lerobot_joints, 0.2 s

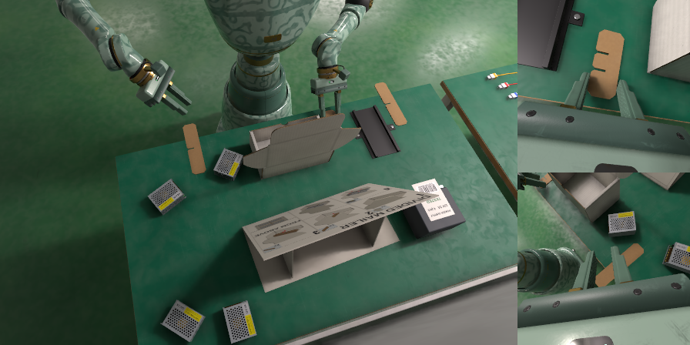R joints -36 72 30 126 -98 63 -60, 363 -324 994, 35 57 -74, 86 -51 1, 24. L joints -2 25 -41 122 8 -84 -106, 376 149 816, 66 0 -76, 0 -100 0, 43. Torso joints 366. Base. Camera 946 -296 1737, -41 14 -90, 27 96 3
{"right_j1.pos": -35.8, "right_j2.pos": 72.2, "right_j3.pos": 30.2, "right_j4.pos": 126.1, "right_j5.pos": -98.4, "right_j6.pos": 62.9, "right_j7.pos": -60.2, "right_grip.pos": 22, "left_j1.pos": -1.9, "left_j2.pos": 25.3, "left_j3.pos": -40.6, "left_j4.pos": 122.1, "left_j5.pos": 7.9, "left_j6.pos": -84.5, "left_j7.pos": -105.8, "left_grip.pos": 39, "t1.pos": 365.9, "forward.pos": 0.0, "left.pos": 0.0, "turn_left.pos": 0.0}

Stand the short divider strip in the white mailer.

{"right_j1.pos": -35.7, "right_j2.pos": 72.3, "right_j3.pos": 30.1, "right_j4.pos": 126.0, "right_j5.pos": -98.3, "right_j6.pos": 62.9, "right_j7.pos": -60.1, "right_grip.pos": 22, "left_j1.pos": -1.8, "left_j2.pos": 25.4, "left_j3.pos": -40.3, "left_j4.pos": 122.1, "left_j5.pos": 8.9, "left_j6.pos": -84.2, "left_j7.pos": -105.9, "left_grip.pos": 35, "t1.pos": 365.6, "forward.pos": 0.0, "left.pos": -0.1, "turn_left.pos": 0.0}
